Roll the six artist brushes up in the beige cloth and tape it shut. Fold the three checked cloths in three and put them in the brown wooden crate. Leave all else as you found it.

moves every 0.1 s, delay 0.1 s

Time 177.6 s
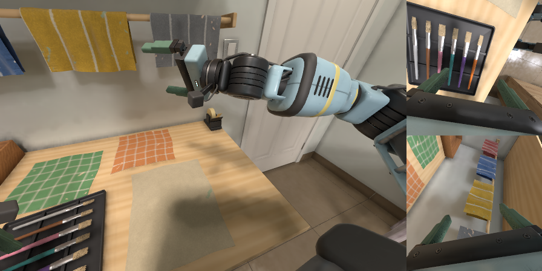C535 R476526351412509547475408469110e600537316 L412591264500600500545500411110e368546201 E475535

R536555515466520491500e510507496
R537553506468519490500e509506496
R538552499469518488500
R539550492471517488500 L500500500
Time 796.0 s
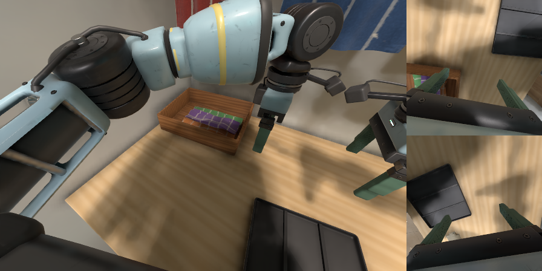C545 R580568290499600500550500587110e633533239 L539567315498600497450496414110e465525304 E512545

hold
hold
hold
E493500
E473500
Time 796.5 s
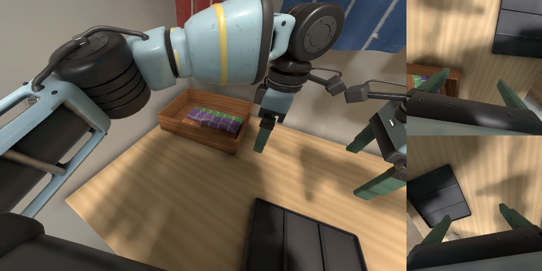C545 R580568290500600500550500587110e633533239 L540567315498600497450496414110e465525303 E512545

E443500
E410500
E381500
E360500
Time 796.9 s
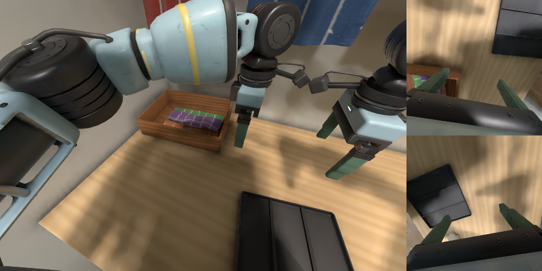C545 R562568308500600500527500596110e627533272 L517567322499600496473496404110e448525292 E497545

E349500
E348500
E359500
E380500
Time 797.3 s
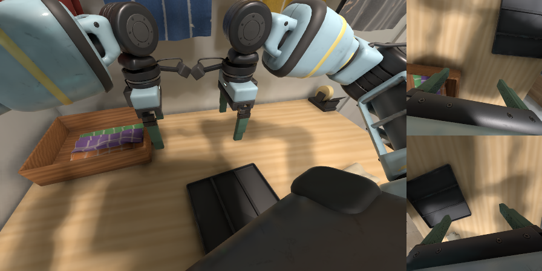C545 R503568329500600500464500593110e577533338 L458567314501600497536496407110e421525248 E461545

E409500
E445500
hold
hold
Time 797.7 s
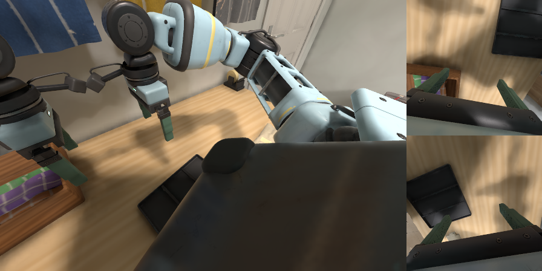C545 R466568323500600500432500573110e531533359 L430567292503600497568496427110e420525217 E439545

hold
hold
hold
hold
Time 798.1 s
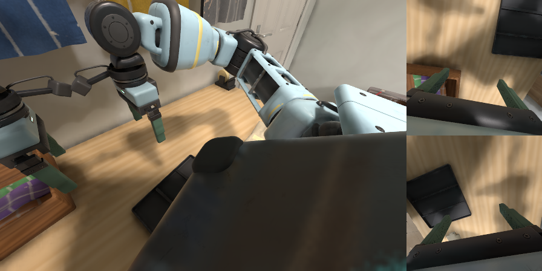C545 R464568322500600500431500572110e529533359 L429567290503600497569496428110e420525216 E438545

hold
hold
hold
hold
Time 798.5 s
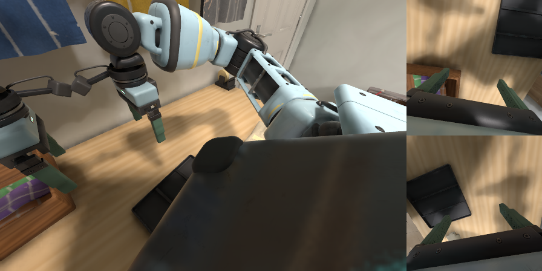C545 R464568322500600500431500572110e529533359 L429567290503600497569496428110e420525216 E438545

hold
hold
hold
hold
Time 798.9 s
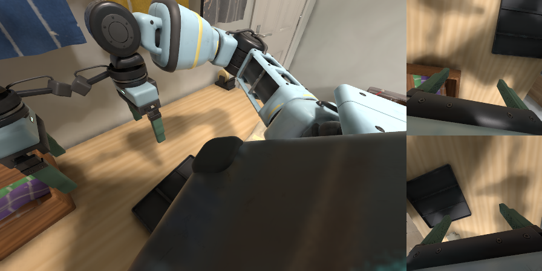C545 R464568322500600500431500572110e529533359 L429567290503600497569496428110e420525216 E438545

done
